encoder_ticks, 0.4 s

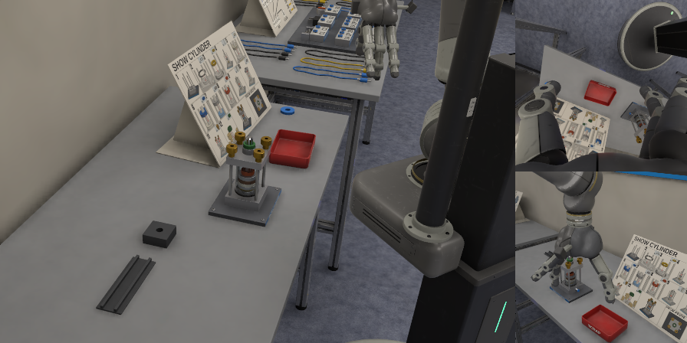R joints -41 5 -60 110 -18 79 161, 476 -127 284, 0 0 -100, -91 41 0, 145, tips 0 -86 177, 30 125 157, 0 83 179, -30 125 157. Torso joints 705. Base. Camera -653 909 824, 72 -46 -51, -51 -86 6
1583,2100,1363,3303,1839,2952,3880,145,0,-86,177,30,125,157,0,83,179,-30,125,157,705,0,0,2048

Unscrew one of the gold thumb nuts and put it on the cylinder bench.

1523,2012,1436,3356,1763,2942,3739,129,0,-77,176,30,125,157,0,74,178,-30,125,157,705,0,0,2048
